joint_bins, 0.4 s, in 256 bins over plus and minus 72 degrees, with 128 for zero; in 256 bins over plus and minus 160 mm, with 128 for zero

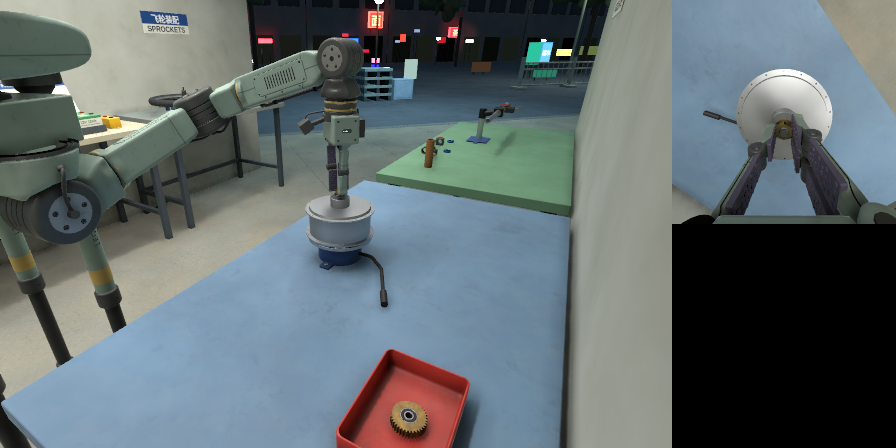R joints -79 107 73 87 73 107 136, 662 288 974, 0 0 -100, -52 85 0, 18. Torso joints 571. Base. Camera 851 -433 1234, -24 87 -43, 96 26 0

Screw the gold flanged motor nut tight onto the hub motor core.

128 128 128 128 128 128 128 60 128 128 128 128
